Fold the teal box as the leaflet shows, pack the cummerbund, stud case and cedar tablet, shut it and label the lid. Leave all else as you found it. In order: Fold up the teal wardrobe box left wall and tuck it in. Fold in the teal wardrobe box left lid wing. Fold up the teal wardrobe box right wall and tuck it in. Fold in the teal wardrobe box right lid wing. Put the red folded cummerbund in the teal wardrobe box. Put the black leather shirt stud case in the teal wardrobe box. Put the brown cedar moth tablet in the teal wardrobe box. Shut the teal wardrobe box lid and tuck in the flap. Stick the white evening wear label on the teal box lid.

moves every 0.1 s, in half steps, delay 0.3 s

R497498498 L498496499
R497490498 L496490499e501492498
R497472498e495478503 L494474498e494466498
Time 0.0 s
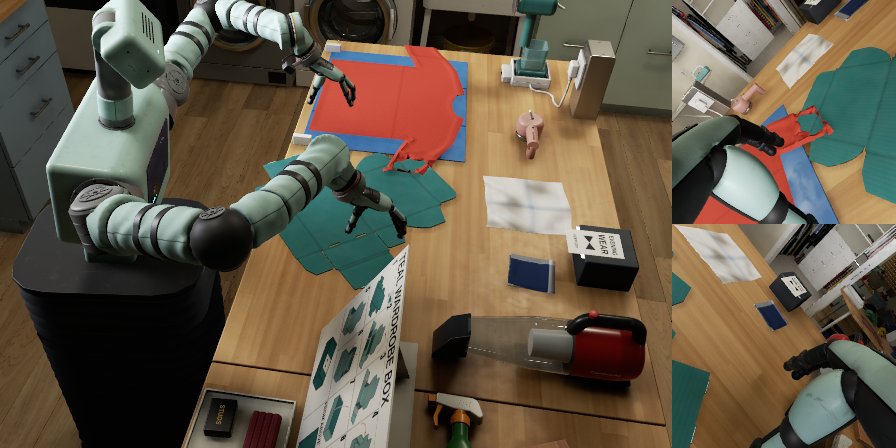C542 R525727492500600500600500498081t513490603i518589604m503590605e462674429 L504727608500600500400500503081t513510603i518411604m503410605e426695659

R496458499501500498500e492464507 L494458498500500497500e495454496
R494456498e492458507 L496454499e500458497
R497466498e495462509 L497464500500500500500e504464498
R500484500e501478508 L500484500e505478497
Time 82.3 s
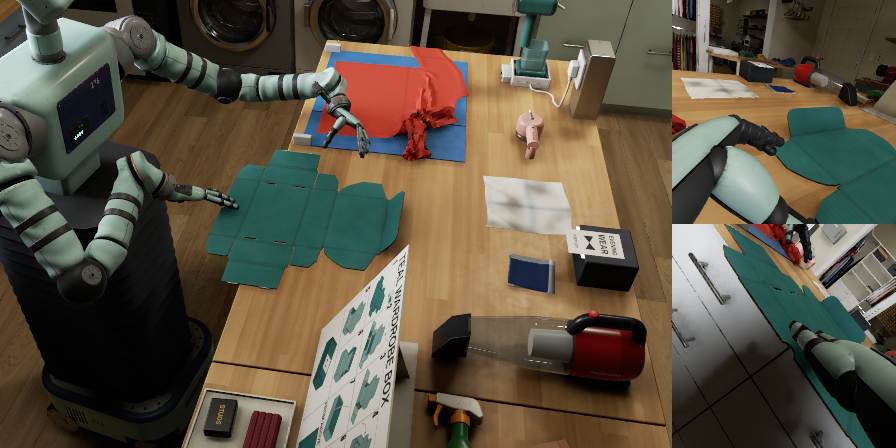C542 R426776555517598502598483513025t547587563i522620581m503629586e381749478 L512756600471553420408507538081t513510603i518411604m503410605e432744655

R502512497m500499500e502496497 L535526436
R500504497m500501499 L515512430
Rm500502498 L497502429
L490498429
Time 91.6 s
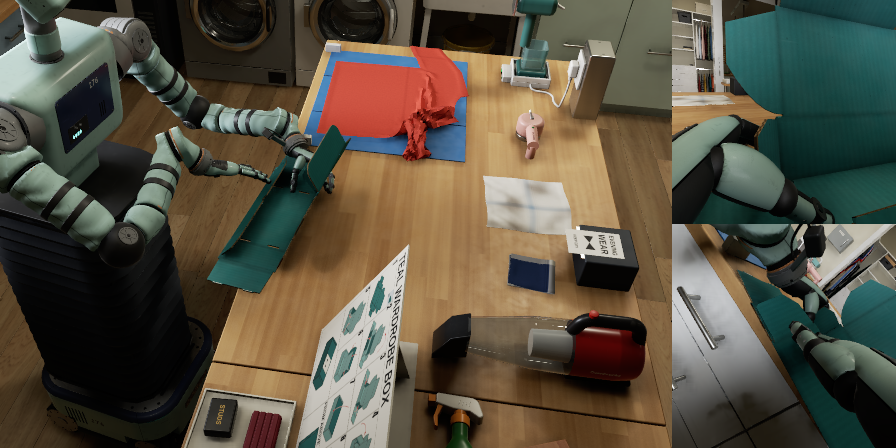C542 R446768570516599502597484516026t547587563i522620582m505630583e400739493 L491767572493558419407525526077t521500605i518411604m503410605e411762650

R476424453502518488500m500500501e483520499
R516432438499514492500m503497505e499494476
R550446437499510494500m504495507e511470463
R575464447499508494500m503495507e520454455
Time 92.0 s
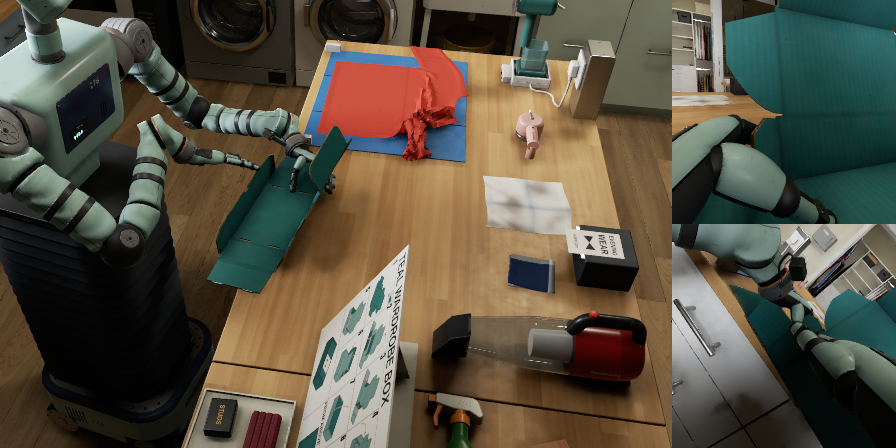C542 R437757570523597502597477507028t547587563i522620582m500635577e396745497 L491767572493558419407525526077t522501604i518411604m503410605e411762650

R583480459e524450460 Li500499500
R553488475 Lt489509497
R515494491m500499501
R498496499
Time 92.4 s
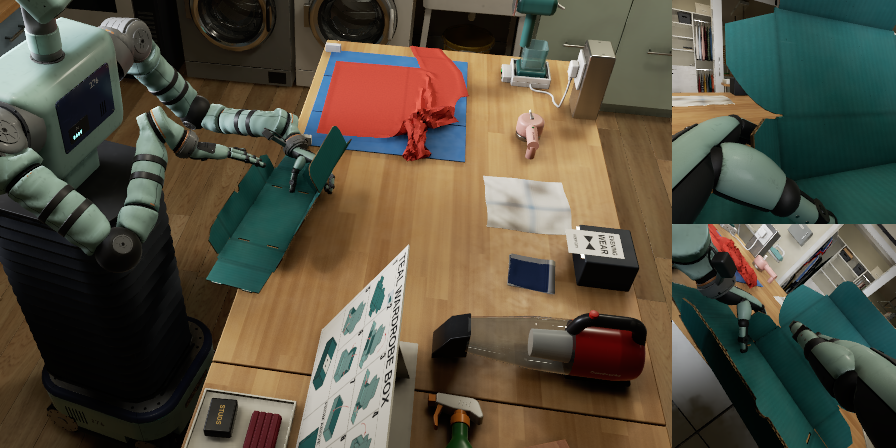C542 R450747557527596500596473500025t547587563i522620582m504630584e400737488 L491767572493558419407525526078t522501604i518412605m503410605e411762650

hold
R498498499501500498500
Lt488510497
Rt501499501i500499501
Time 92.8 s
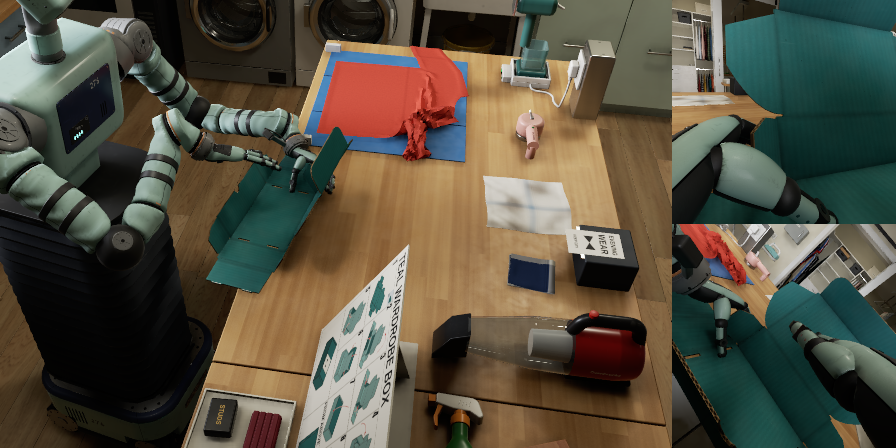C542 R454746555527596500596473500025t547587563i522620582m504629586e400735488 L491767572493558419407525526078t522502604i518412604m503410605e410762650

Rt513488507i499494507m500496504 Lt488510496
Rt519465522i497486513m500486511 Li500498499
Rt505441535i496479517m500473516
Rt472425535i497479514m500471513 Lt488509497
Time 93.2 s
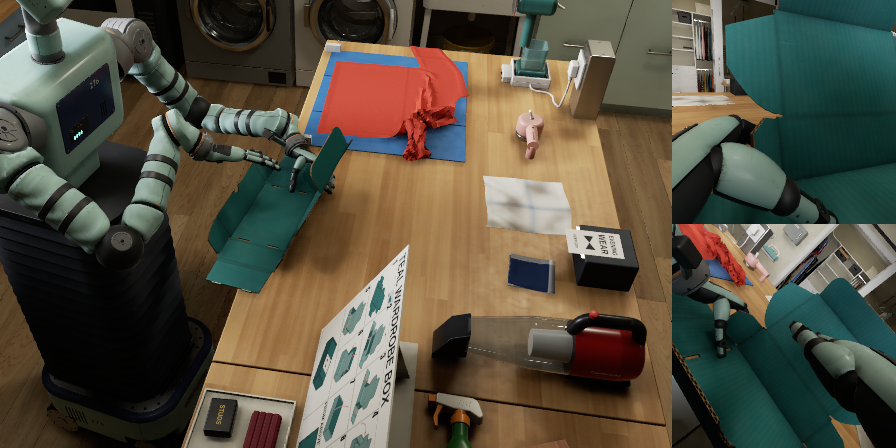C542 R454746555528596500596472500025t548587563i522620582m504629586e400736487 L491767572493558419407525526079t522502604i518412604m503410605e410762650

Rt454434521i498484509m500478508
Rt461462507i499489505m500487503
Rt479479498
Rt492490498
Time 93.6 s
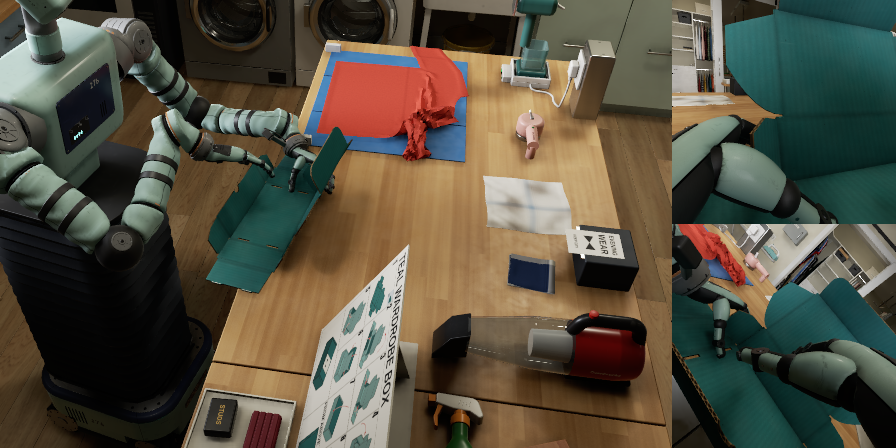C542 R454746555528596500596472500065t547520603i518597601m504599603e400736487 L491767572493558419407525526079t522503604i518412604m503410605e410762650

Rt494494498 Lt488508497i501497499
Rt495498499
hold
Li500499500
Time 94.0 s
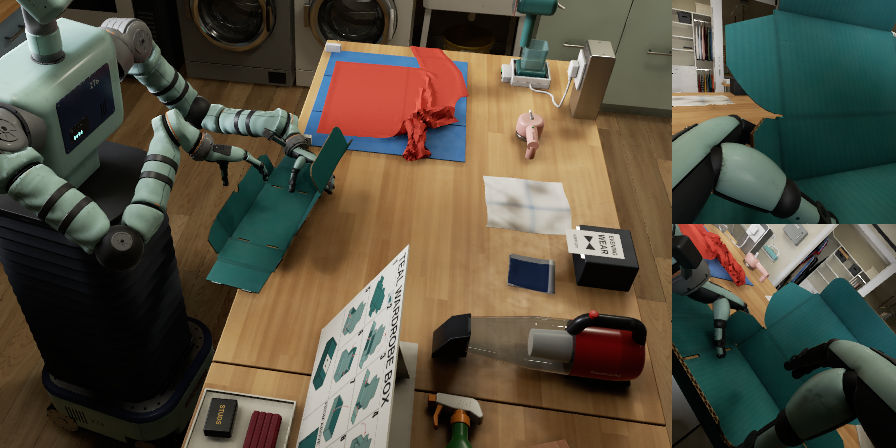C542 R454746555528596500596472500081t517490604i518589604m504590605e400736487 L491767572493558419407525526079t522502604i518412604m503410605e410762650

Lt488507498i500501501
hold
hold
Lt488506498i500501500
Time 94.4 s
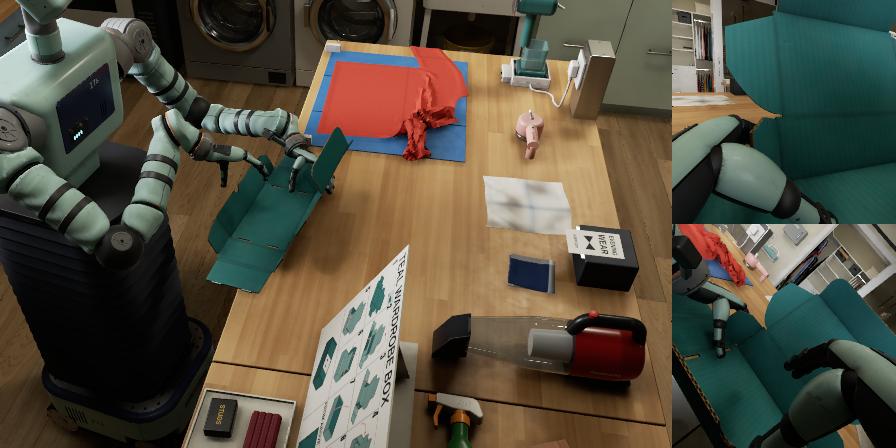C542 R454746555528596500596472500081t513489603i518589604m504590605e400736487 L491767572493558419407525526080t522502604i518409604m503410605e410762650

hold
hold
hold
Li500498499
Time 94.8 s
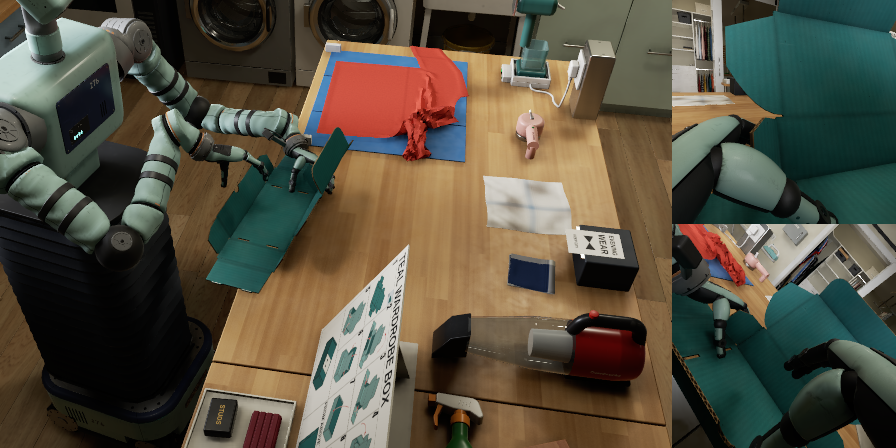C542 R454746555528596500596472500081t513489603i518589604m504590605e400736487 L491767572493558419407525526079t522502604i518412605m503410605e410762650

Lt488506498i500497499
Lt489505498
Li500497499
hold
Lt489505498i501500500
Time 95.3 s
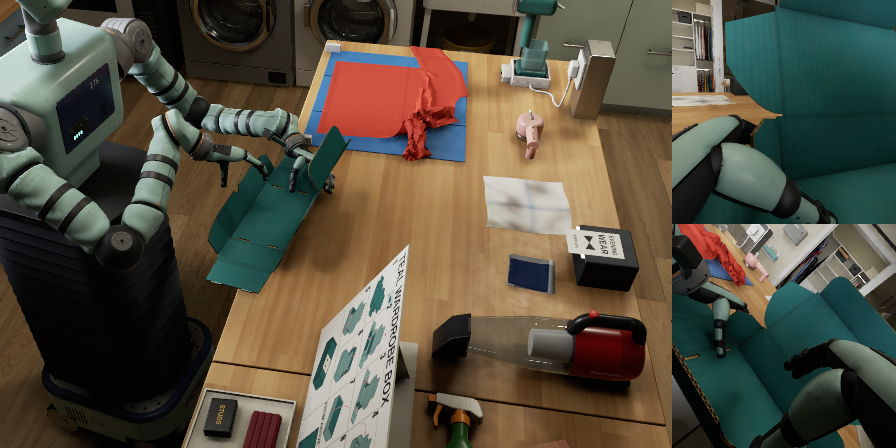C542 R454746555528596500596472500081t513489603i518589604m504590605e400736487 L491767572493558419407525526078t522502604i518412604m503410605e410762650

Li500501501
Lt489504499
hold
hold
hold
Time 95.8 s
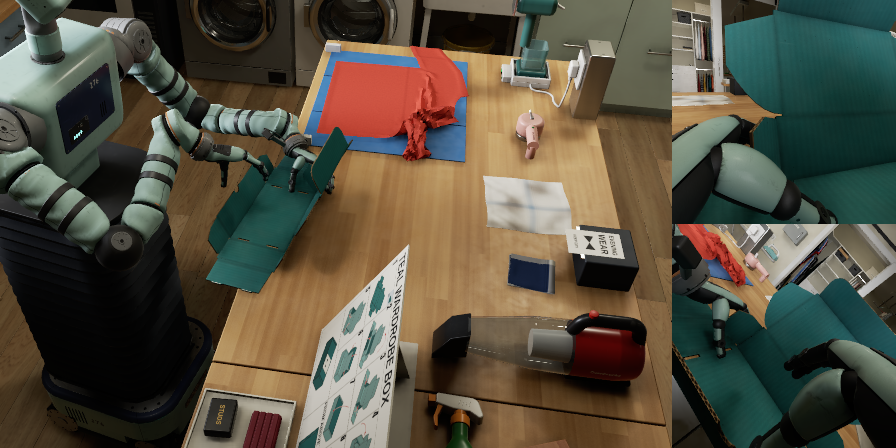C542 R454746555528596500596472500081t513489603i518589604m504590605e400735487 L491767572493558419407525526078t522501604i518411604m503410605e410762650

Li501499500
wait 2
Lt489505498i500499500
R494514498498502499500
R487554494499506494500
R487584490501508496500e470530486
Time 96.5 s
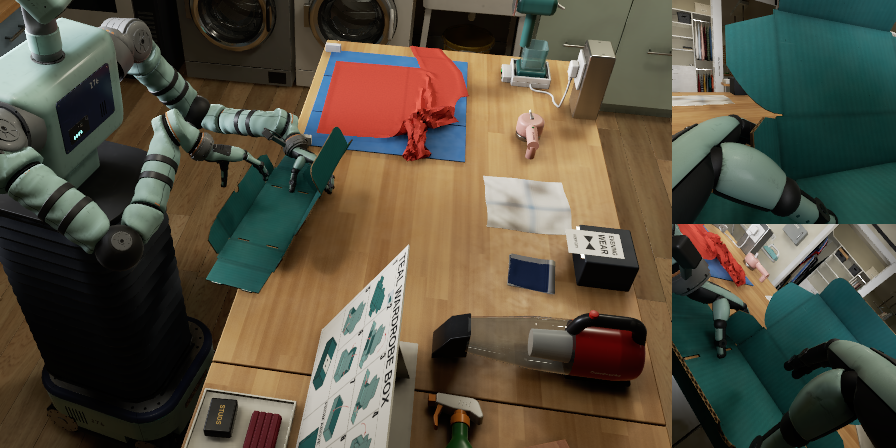C542 R454746555528596500596472500081t513489603i518589604m504590605e400735487 L491767572493558419407525526078t522501604i518411604m503410605e410762650

R507586488500506503500e483512486
R523572487500502510500 L497494498501504498500
R526552490502500514500 L501464498504514498500
R521532493503500512500 L505446509507522501500
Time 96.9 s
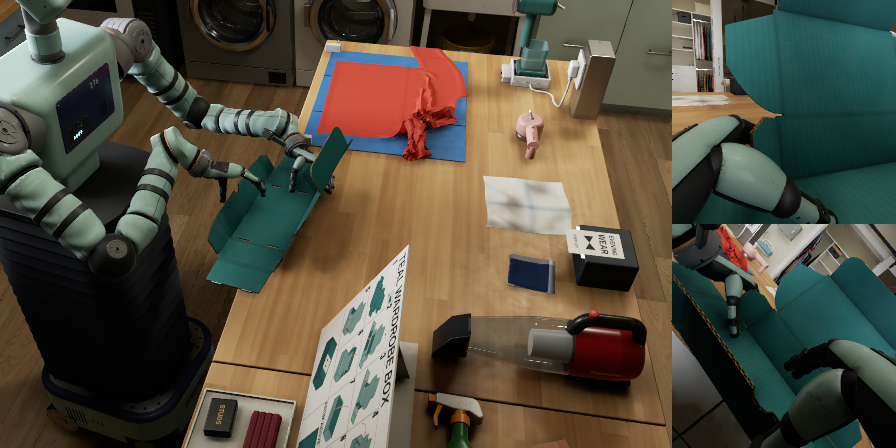C542 R454762554529596498596471495081t513489603i518589604m504590605e396740485 L491767572493558419407525526078t522501604i518411604m503410605e410762650

R508514496 L505460532512528504500t498504500
Rm500500501 L503478548519528505500t501505501
R498502499 L506486553526520505500t502504501
L510492551531512506500t500502500
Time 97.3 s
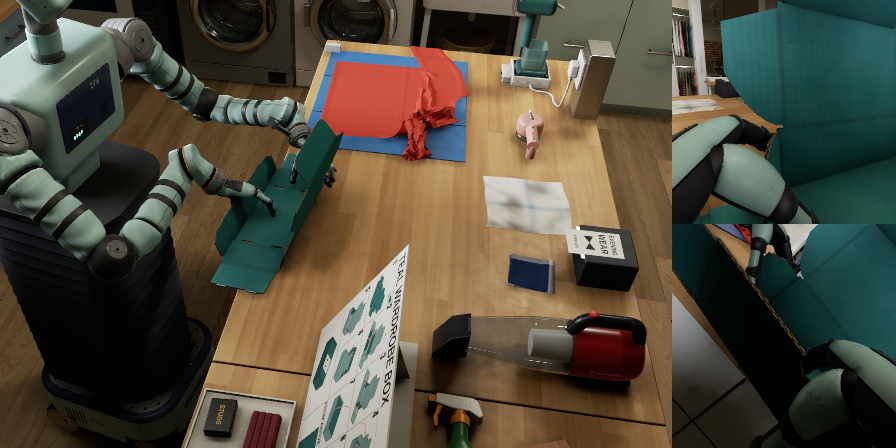C542 R458770552522598499597478495081t513489603i518589604m504590604e396740485 L491760575480562424412521541081t512506603i517411604m503410605e419755656

L511496544533504506500t500501500
L510496536535498505500i500499500
Rm500497501 L508496532536496503500e524462514
L508500529537496501500
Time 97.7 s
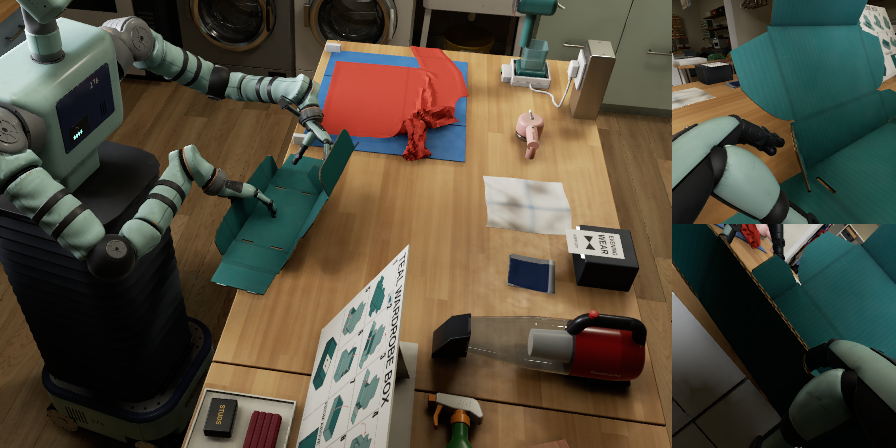C542 R458770552522598499597478495081t513489603i518589604m504592605e396740485 L493759587469576442416507553081t513511603i518412604m503410605e427743664

Rm500496501 L505504527536494500500
Rm500495501 L500512523528494500500
Rm499494502 L493528512516496500500
L486532504
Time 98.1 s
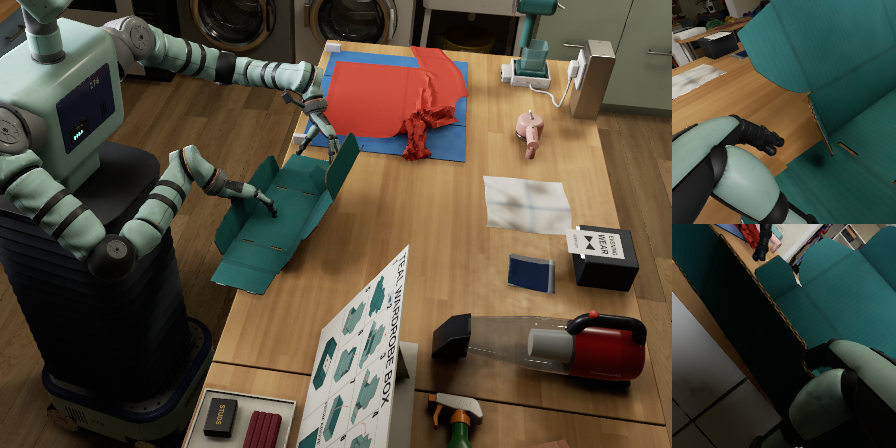C542 R458770552522598499597478495081t513489603i518589604m504592605e396740485 L495760595470588464414491550081t513511603i518411604m503410605e432735667

L481518505
R497500498500498503500m500493501 L478504505
R497500495500494503500 L478502505502496501500
R498502493500490503500m500493501 L475500506502490501500m499505501
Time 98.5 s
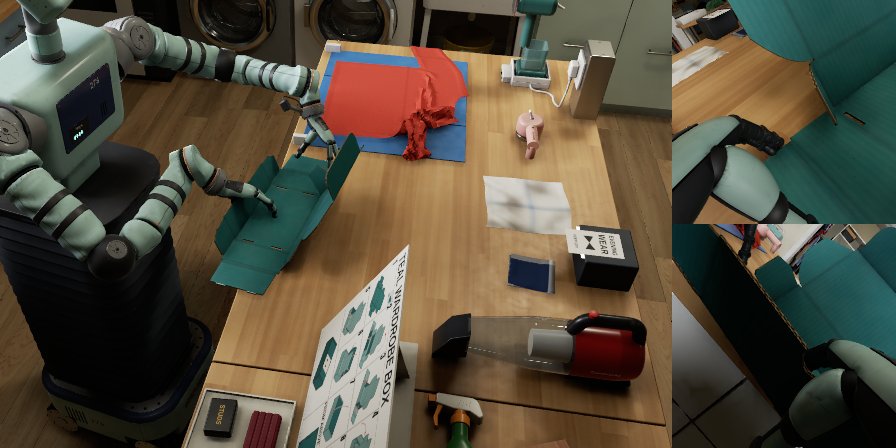C542 R458770552522597499597478495081t513489603i518589604m503592605e396740485 L493766597471591469413488547081t513511603i518411604m504408605e430736669

R499502492500484503500 L470500509500484500500m499506501
R499502492500482503500m500494502 L469500511499482502500m498507501
R498502493500486503500 L473500509500486503500m498507501
R499502494500490503500 L481500505500490503500m498507502
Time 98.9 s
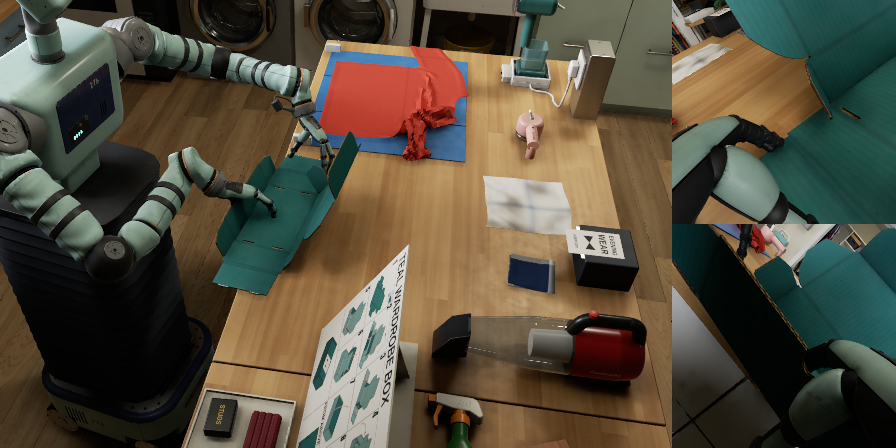C542 R458770551522597501597478503081t513489603i518589604m503590605e396738481 L488766599474591467409489541081t513511603i518411604m505406604e425736673

Lm498507502
R498504499 L496488499499500502500t500496501i500507501m499504501
R498510499e503494500 L495456496495502496500m500503501e502490504
R498512499499500504500e503496500 L495436493487504490500t500494501e495492509
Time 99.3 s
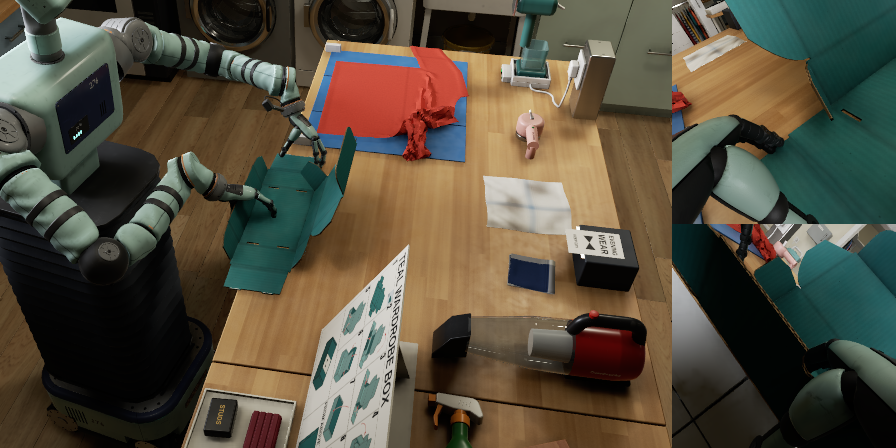C542 R458770550523597503597477511081t513489603i518589604m503589606e395736478 L484765601477591465406489533081t513511603i518411604m504408605e422736676

R497512498m501496501 L491452493480508484500t500492502i500503501m500502500e477512510
L489474491475510480500t499498500i500501500m500501500
L488486493472510478500t499499500m500504500
L486492492472510478500m500505500
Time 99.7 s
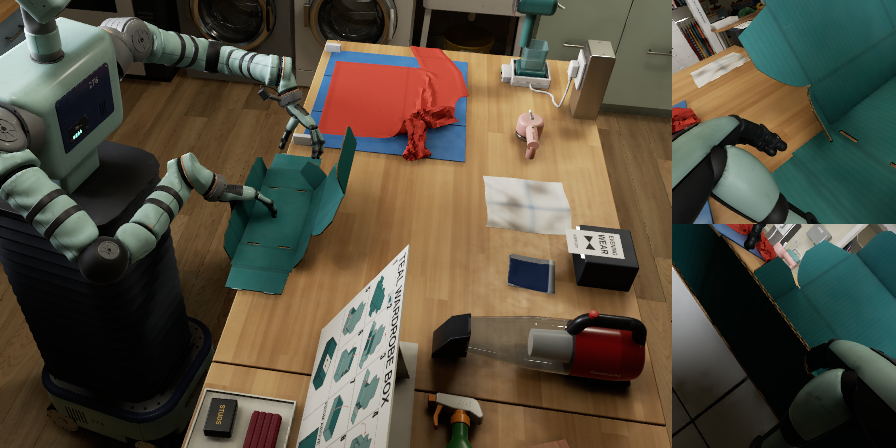C542 R458770550523597502597477511081t513489603i518589604m503590605e395735478 L483756600482589458407499537077t513504605i518418605m503412606e420736678

Rm500494502 L485496493472510478500i500499500
L485498493473510479500t500495501i500503501m500501500
L485498493473508479500t500501500i500499500m500502500
Rm500494503 L487500494476506481500i500499500
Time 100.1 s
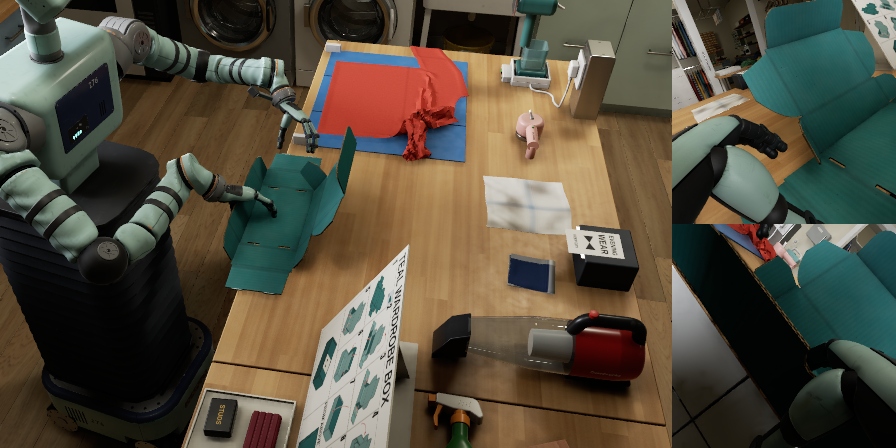C542 R458770550524597502597476511081t513490603i518589604m503590604e395735478 L481754598493580440412523542073t512503605i518418605m503416605e409745678

L492500497487504490500t500502499m500501500
Rm501493503 L498498499
L501498498500500500500
hold
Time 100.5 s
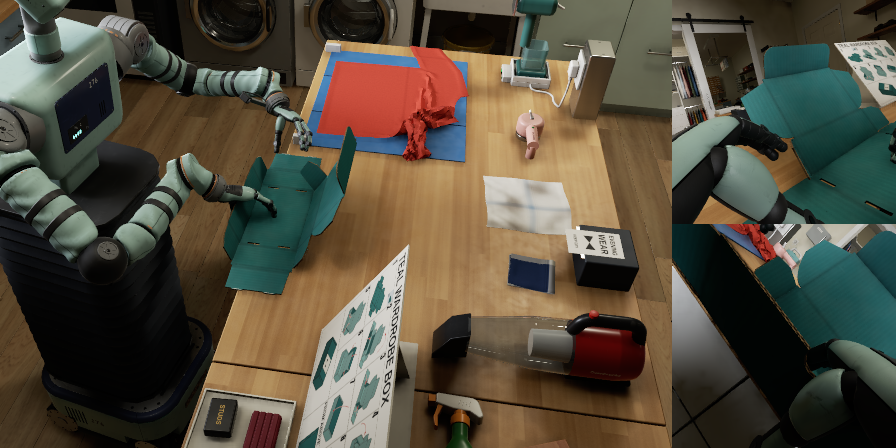C542 R458770550524597502597476511081t513490603i518589604m503591605e395735478 L478753596499570429418541541073t512503605i518418606m503418605e401752675

hold
R503510500t500503501i500495502m500497501
R504510501t500502501m500495500
R507510501m500495500
R507508501i500496500m500494500 L500498500498502499500
R506508499m500494501 L495496503493506489500
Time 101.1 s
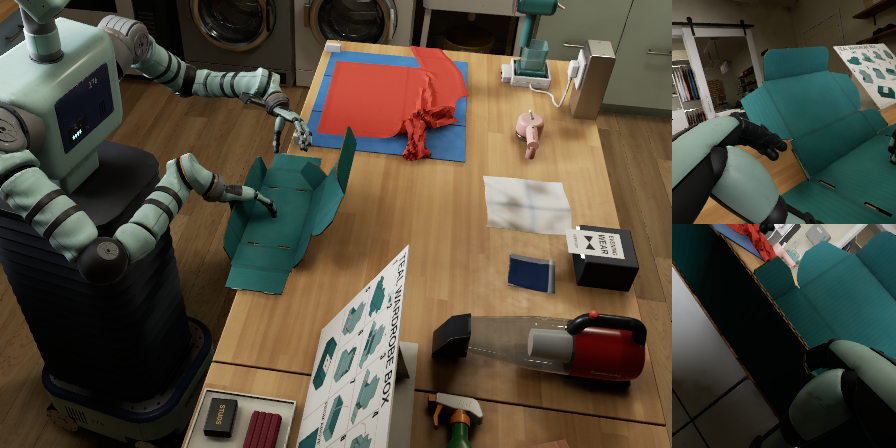C542 R458770550524597502597476511081t513491603i518587605m503589605e395735478 L478753596499570429418541541073t512503604i518418606m503418605e401752675

R506508499i500496500m500493501 L485496506489510479500
R506508499i500495500m500493501 L453500508489510476500
R506508499t500512503i500493502 L427504506492508481500e417528488
Rt500525504i500486502m500492502 L437506473496506486500e442528477
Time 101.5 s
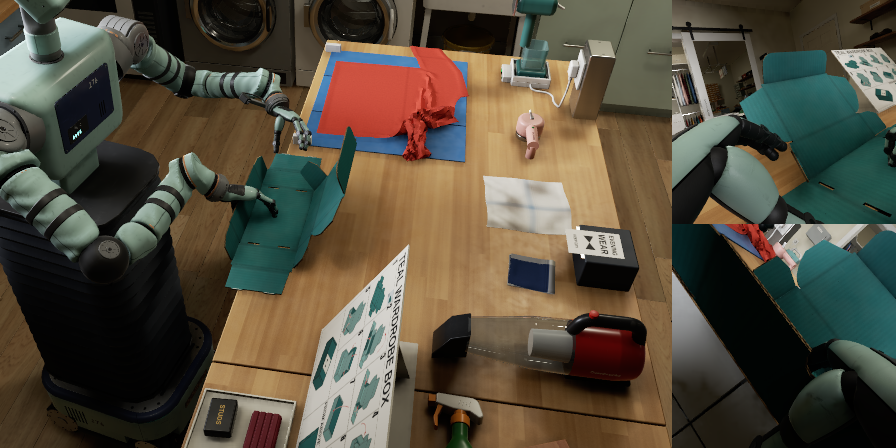C542 R460770550523597502597476511080t513492604i518583605m503585604e396735479 L477753597501567426422547542073t512503604i518418606m503418605e398754673

Rt501534501i500480501m500489501 L464504439497506488500
L502498440498506493500
Rt501517497i500480499m500489500 L533492455500504497500
Rt501513497m500489500 L551488461500500497500
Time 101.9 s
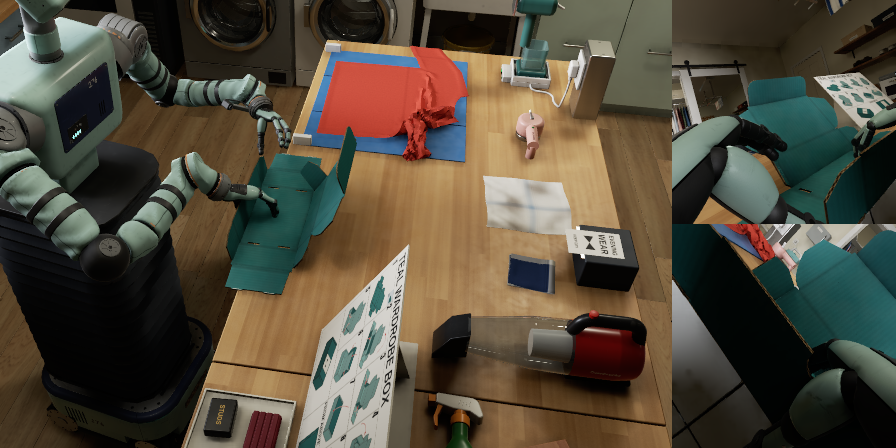C542 R461770551524597502597476511060t513507607i517579606m503581604e396734479 L465754594506563422432560543073t512503604i518418606m503418605e386761669

Ri500480499m500488500 L554486461501498496500
Rt501518493i500468494m500477498 L537490450502496494500
Rt500514494i500474497m500477499 L516492444501496493500e522516453
Rt500509496i500479498m500481499 L498494445e508520455
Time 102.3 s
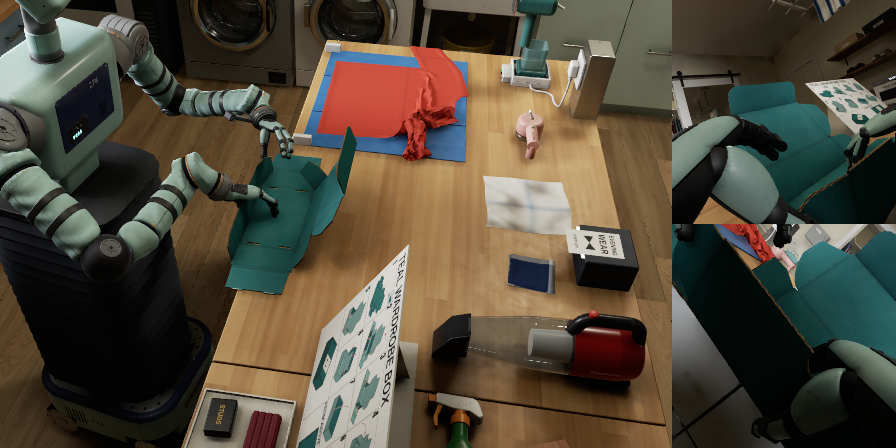C542 R461770551524597503596476511047t514518607i518577606m503579605e396734479 L473753583507562422435562544074t512505604i518418606m503418605e398762662

Rt499505498i500484499m501485500 L485498448t500497501e500516462
Rt499503499i500487499m501486500 L475498457
Rt499502499i500488499m501487499 L475500470500500503500
Rt499501499i500490499m500488499 L505504494499506514500t502498501
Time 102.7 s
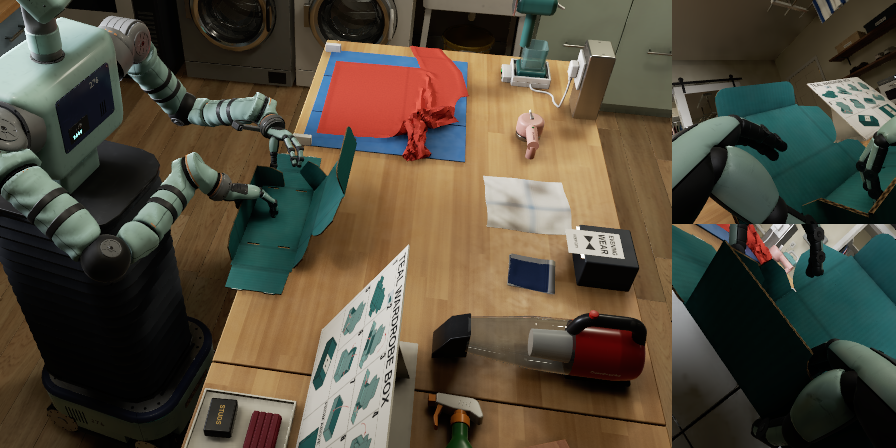C542 R461769551526597503596474511044t514516605i518572606m503574605e396735479 L476752572510562422437564543074t512505604i518418606m503418605e401765653

Rt499500500m500488500 L535506520497510523500
Rt499499500i500491500 L531502558497506513500
Rm500489500 L507496587497502498500t501501500e479486549
Rt499500500i500493500 L486496598497498490500t500502499e450494547
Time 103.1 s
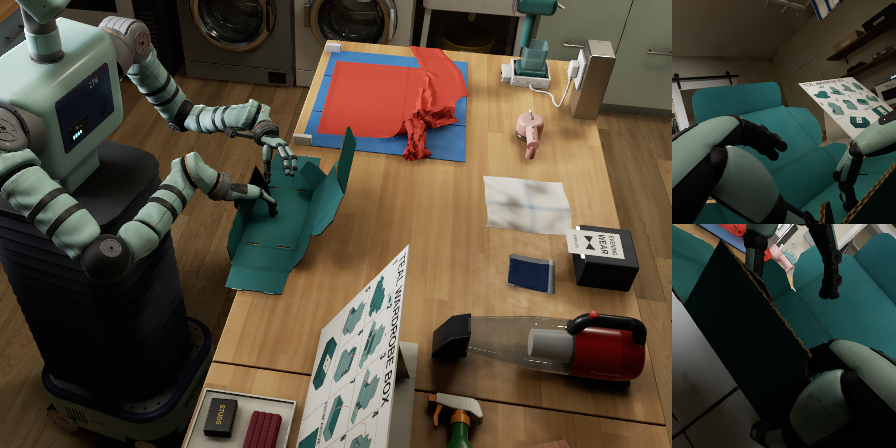C542 R461769551525597503596475510045t514515604i518570605m503574605e396734479 L475753568503562422433560545072t512502605i518418606m503418605e405763654

L471500597497498490500e438496543
Rt499500500 L461508591496500492500
L452518587495500493500
L455526586497500495500
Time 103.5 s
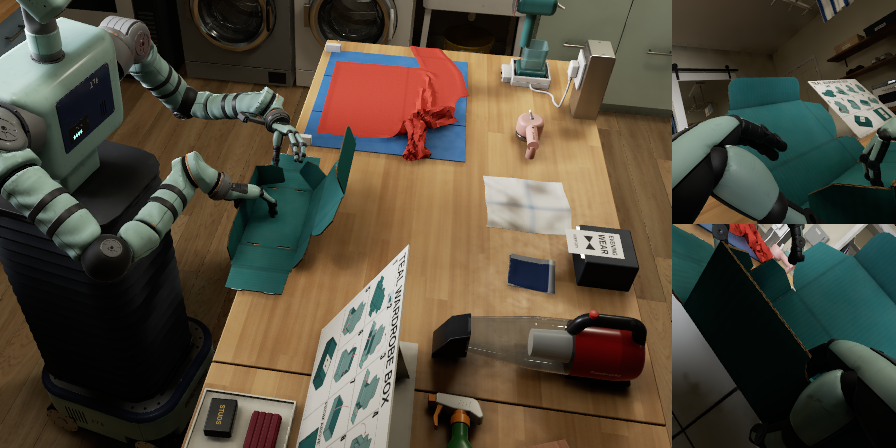C542 R461769551524597502596475511046t513513604i518570606m503573605e396734479 L475753587503560420434561544072t513503605i518418606m503418605e396761665

L463532585498500496500
L473544586496500499500
L481554582
L488568564497498500500
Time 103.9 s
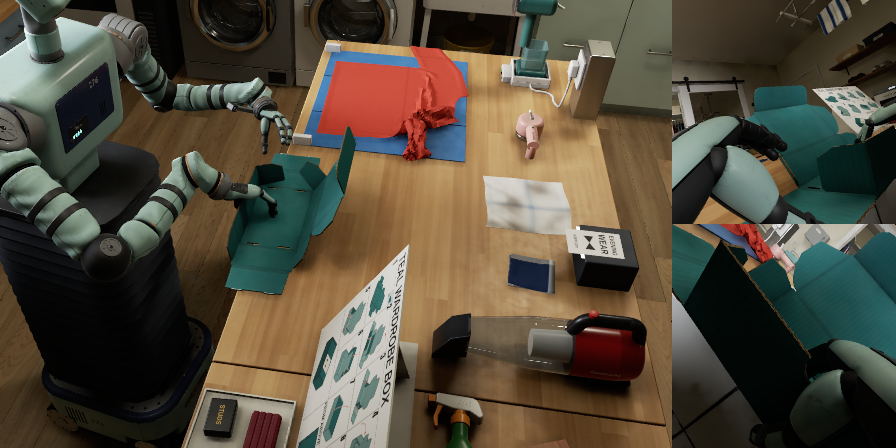C542 R461769551524597502596476511046t513513605i518570606m503573605e396734479 L466758607506558419437566542073t513503604i518418606m503418605e380760670

L491576544
L494570511
L495558478
L490536451
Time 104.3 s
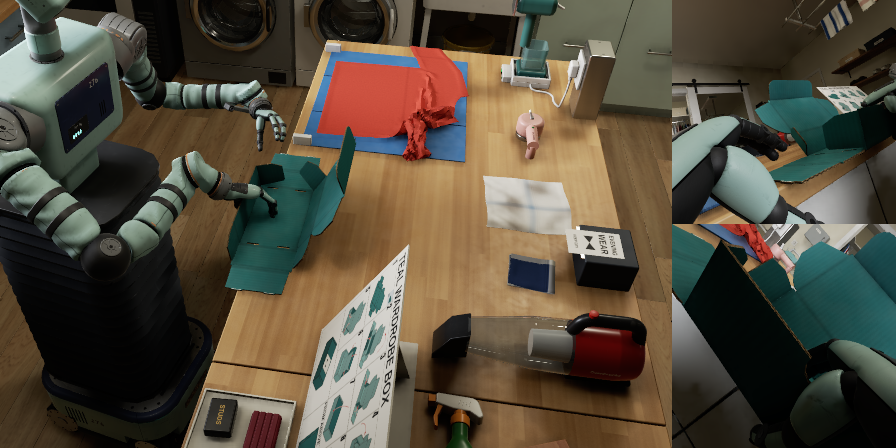C542 R461769551524597502596476511046t513512605i518570606m503573605e396734479 L463771623507555417437567539073t513503604i518418606m503418605e375761669

L489512440
L494500459
hold
L500496497
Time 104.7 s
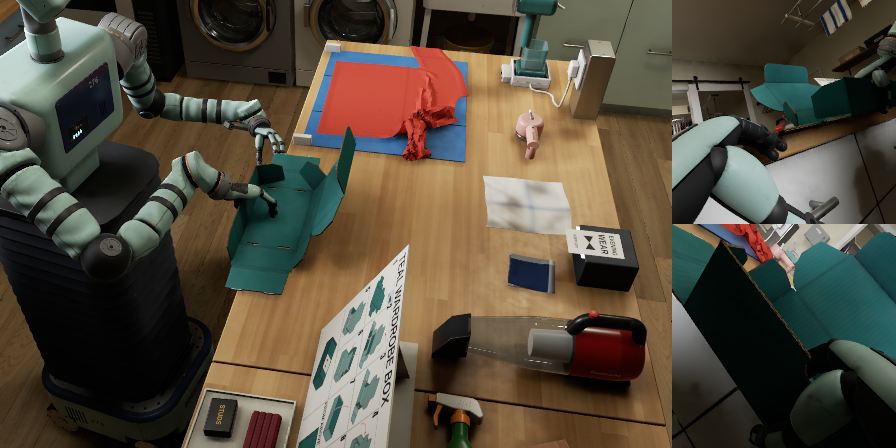C542 R461769551524597502596476511046t513512605i518570606m503573605e396734479 L461782617507555417437567539073t513504604i518418606m503418605e374765662

L498496499
Rt500499500i500493500m501490500 L497492495t500498500i500502500m500502500
R491516498t500496500i500498500m500494500 L494470475t500496501m500501500
R488518498t500490500i500505500m500502500 L494444452500498503500t500489501i500506501m500503500
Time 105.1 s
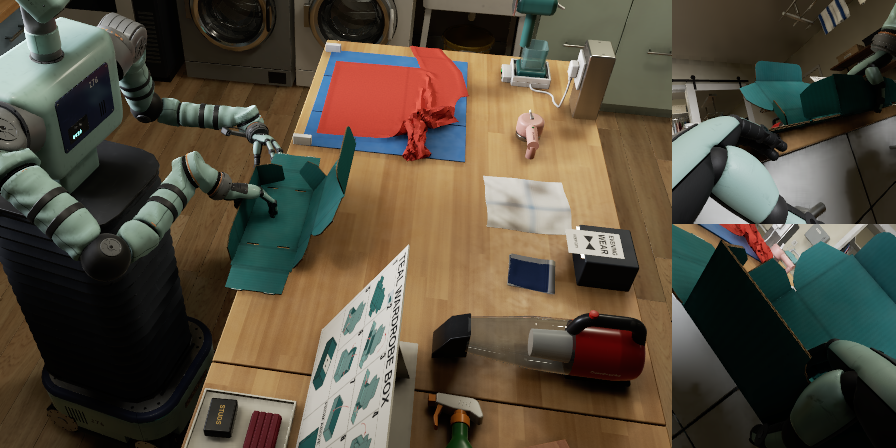C542 R461769551524597502596476511046t513512605i518570606m503573605e397734479 L461782614507555417437567539073t513504604i518418606m503418605e374765662

R488518498499498507500t500487500i500510500m500507500 L505436445499498514500t500483501i500510501m500506500
Rt500488500i500509500m501506500 L518438448497498526500t500485500
Rt500491499i500507499 L531446458500498533500t500508499i500496499m500498500e552484534
Rt500496500i500504500m501500501 L538452469500500536500i500490498e565476537
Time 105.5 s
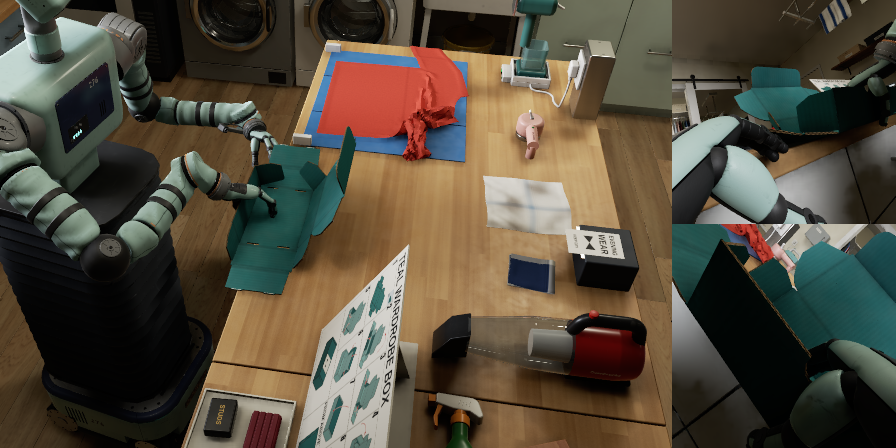C542 R460769551524597502596476511061t513504605i518576606m503579605e396734479 L460773606505556417433564539058t513493606i518424606m503422605e373764663

R503510500i500503500 L540460475501500537500i500489498e571468536
Rt500501500m502498502 L540464478501498537500i501492498e574464533
Rt500504500i500498500m501496501 L539470480503498535500i501494499e574462528
Rt500511501i500493501m501494501 L537474479505498535500e574460523
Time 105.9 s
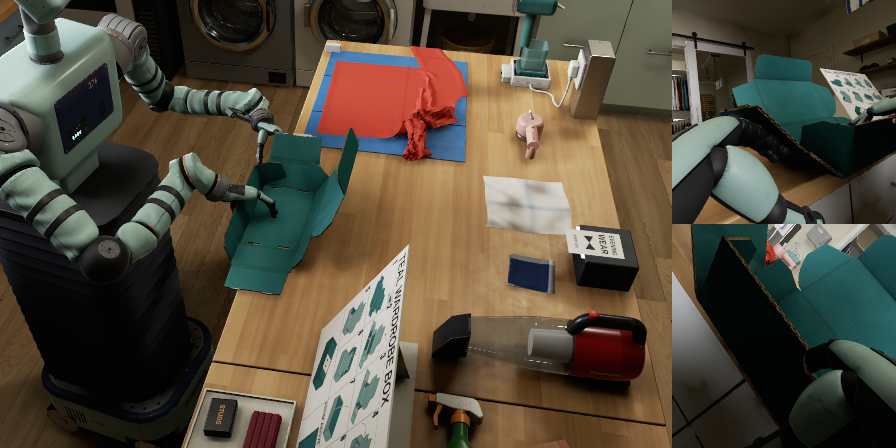C542 R460770550524597502597476511076t513496604i518583605m502585604e396735479 L467762598491556417418543539066t513499605i517422605m503420605e387759671

Rt500516501i500489501m501491501 L533478478507500536500e573458514
Rt500512501m501492501 L530482475508502535500
Rt500505500i500492501m501492501 L527484473510502536500i502499500
Rt500499499 L527486473511502534500
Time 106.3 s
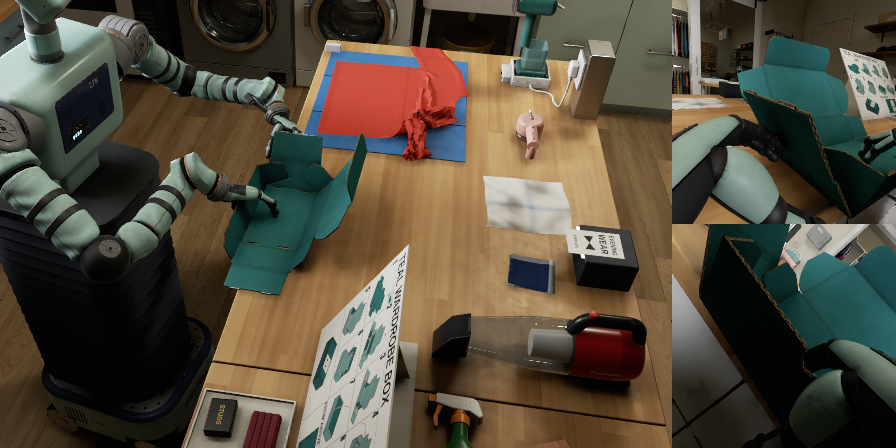C542 R460770550524597502596476511065t513505605i518582606m502584604e396735479 L475757594476554420410517539070t513501605i517418605m503420605e404750676

Rt500496499i500494500 L528492474511504534500i501500500
L531492476510504536500
Rt500497500m501492501 L536496480511500534500i500500501
Rt500497500 L539498483510500533500
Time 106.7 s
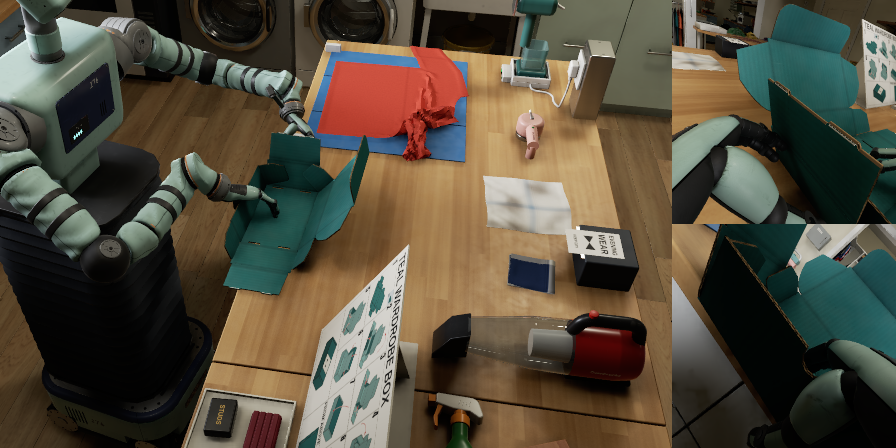C542 R460770550524597502596476511060t513509605i518581605m502583604e396735479 L481755588459551424410489542069t513501605i519419605m503420605e420740675

Ri500495501 L544500484508500535500
Rt500498500m501493501 L545502482507502533500i500500499
L536504480498508532500i500500499
Ri500496500 L525504479489510530500
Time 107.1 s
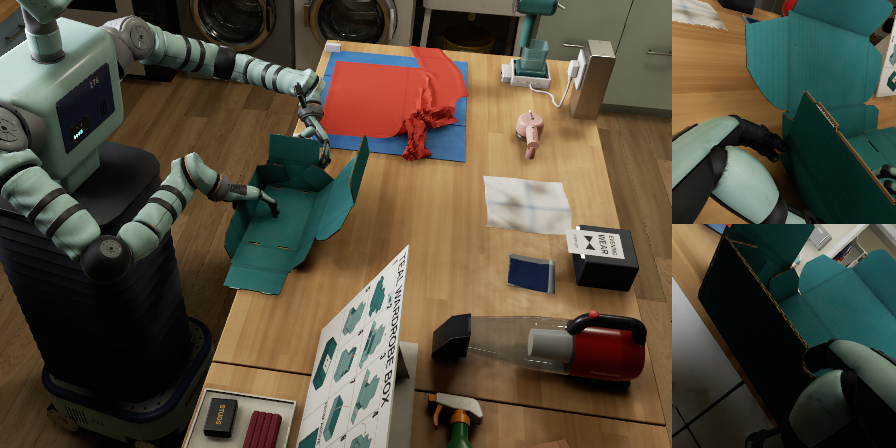C542 R460770550524597502596476511064t513505605i518580605m502583604e396735479 L490755585445543428417462540069t513501605i518419606m503420605e433733667

Rt500499500 L514502476482510526500t501499500i500501500
R494510501501500508500 L509502476479510524500
R496506499499500514500t500499500 L503502477477508523500
R496504499498498522500 L496502476477506520500e509518441
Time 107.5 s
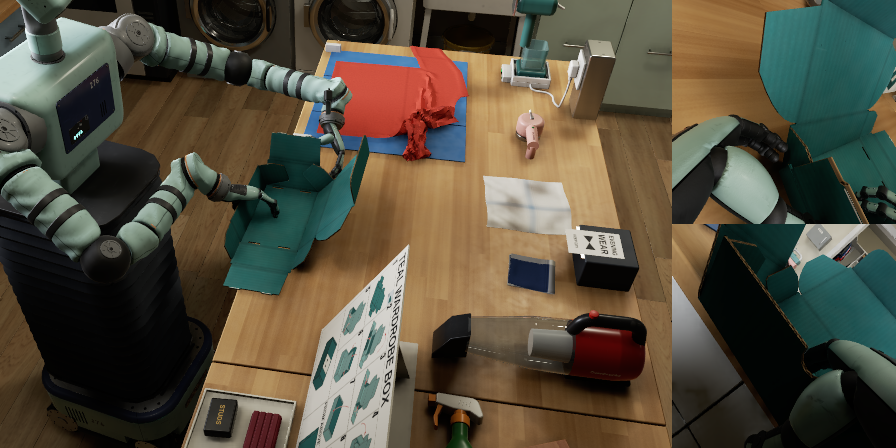C542 R460770550524597502596476511065t513504605i518580605m503583604e396735479 L496755581432523431431447550070t512502604i518420605m503420605e442732653

R497504500499498524500 L480496484487500507500t502498500i501498500e484530488
R497504500499500524500 L465490493499492494500
R497504500497500523500 L456490498506486489500i500497500
R496504502497498523500 L456490501506484492500t501500501
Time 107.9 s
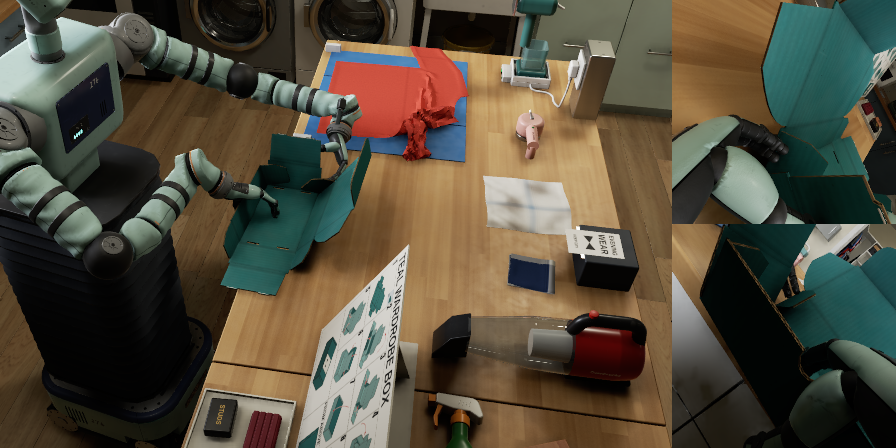C542 R460769550514599501598486511065t513504605i517580605m502583604e398732479 L495755577428504431440447560068t512501604i518422605m503421605e443735645

R496506502499498517500 L472492500
R496510499 Lm500502500
L498498496500500500500m500501500
Lt500495500i500503500m500502500
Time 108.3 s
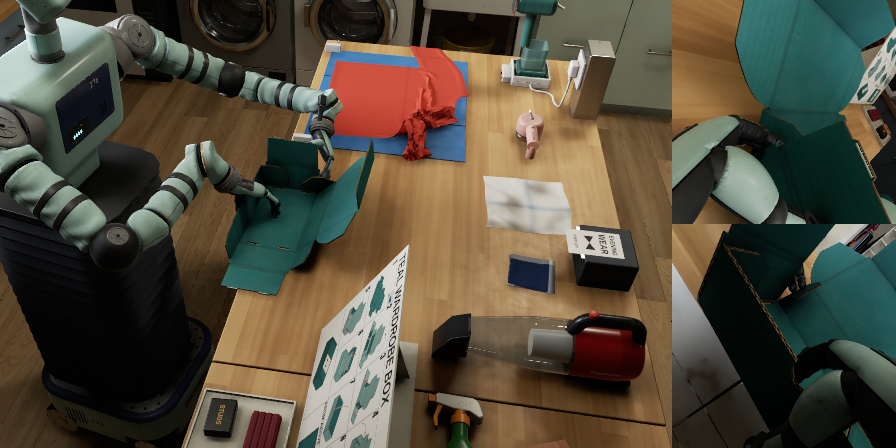C542 R460768551503600500599497511064t513503605i518579605m502582604e401728481 L488754577435510425432449552069t513500605i518419605m503418605e435740656

Lt500489500i500507501m500504500
Lt500484500i500510501m500506500
L498498499t500490500i500506500m500504500
R496512499499500507500 Lm500505500
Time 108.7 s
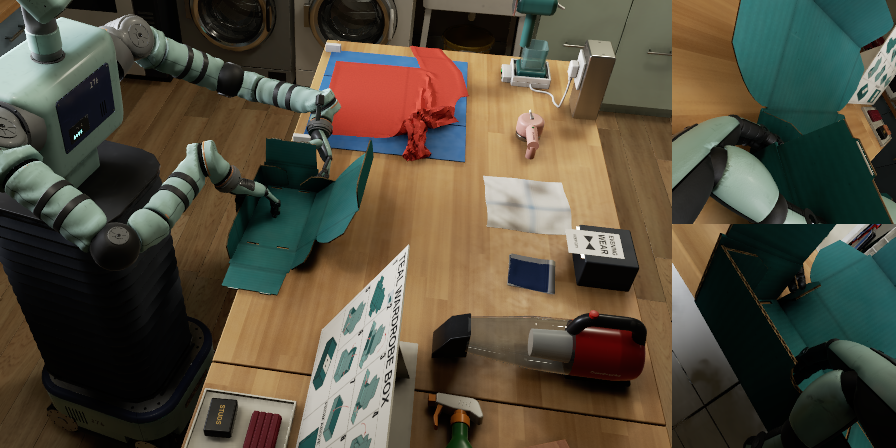C542 R460768550503600500599497512064t513503605i518578605m503581604e401728481 L488754577435510425432449552065t513497605i518422606m504418605e435740656

Lt501499500i499501500m500503501
Lt501501500i500499500
L498496499501498498500t501503500i500498500m500501501
L499496504507486495500t500504500m500501500
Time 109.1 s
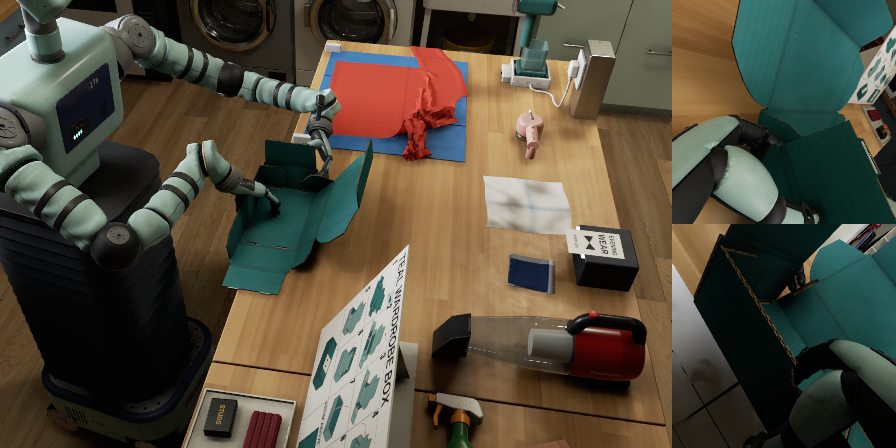C542 R460768551503600500599497511063t513503605i518578605m503581604e401728481 L488754577434510425432449553056t512492605i518426606m504421605e435740656

L503496510513474493500i500498500
L506496515516468492500t501503500
L514498518518468494500
R496512499 L527508514513474503500
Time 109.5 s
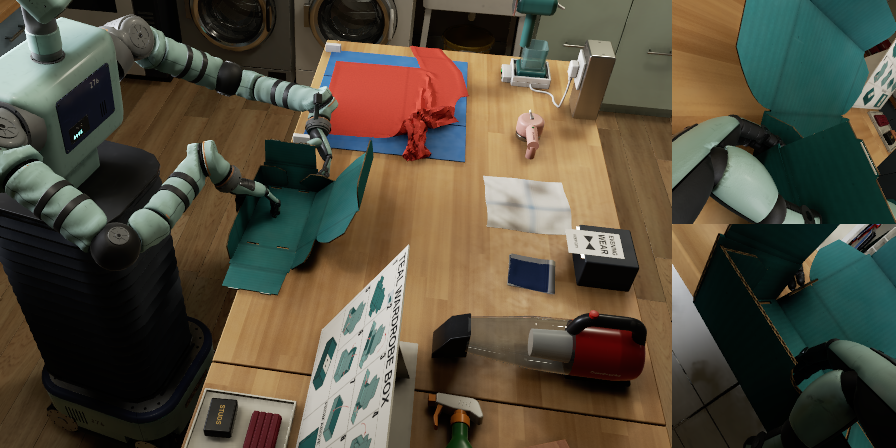C542 R460768551503600501599497511063t513503605i518578605m503581604e401728481 L488754578442516420426449543061t511495605i518424606m505420606e432740660

L540516504508482512500t502499500
L543520494500500516500t501503500i500497500m499499500
L538520487492516517500t501504500
L524512483489520514500
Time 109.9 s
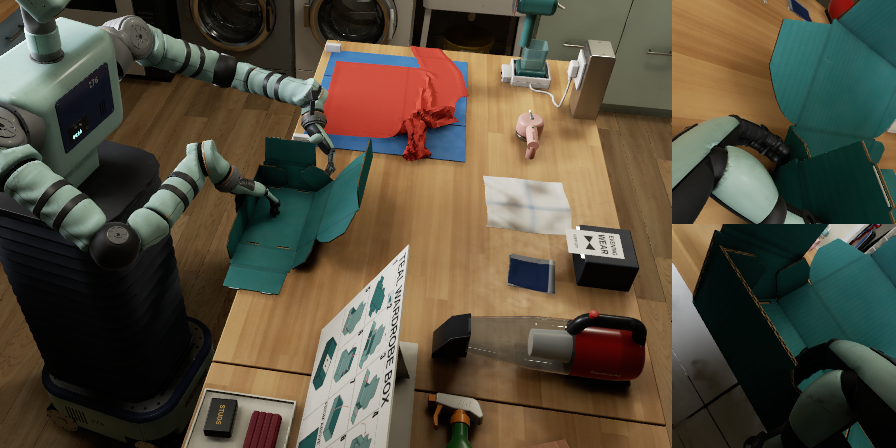C542 R460767551503600500599497511063t513503605i518578605m503581604e401728481 L495756580457523412421444524063t512498605i518423606m504421605e432738664

hold
L500496497499502502500t502500500
L497496500500500500500
Lt502499500
